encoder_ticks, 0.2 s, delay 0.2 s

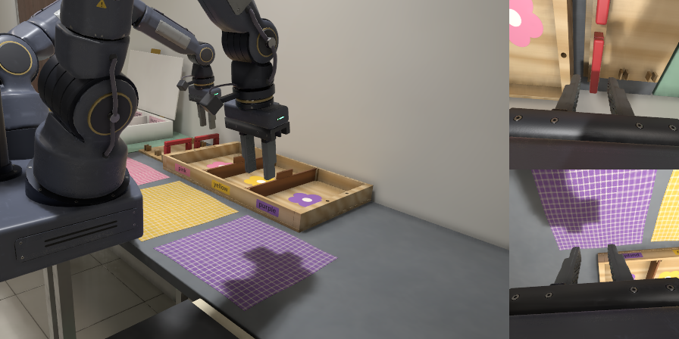R joints -5 -1 -26 134 -28 32 -1, 313 -320 953, 20 0 -98, -1 100 0, 36. L joints 7 56 8 63 -32 55 13, 650 242 887, 15 0 -99, -1 100 0, 36. Torso joints 532. Base. Camera -217 -819 1192, 68 66 -31, 71 -70 6
1995,2036,1755,3572,1729,2410,2031,36,2128,2690,2138,2761,1681,2672,2196,36,532,0,0,2048

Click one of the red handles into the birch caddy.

1995,2036,1755,3571,1729,2411,2032,36,2134,2712,2135,2755,1679,2658,2192,36,532,0,0,2048
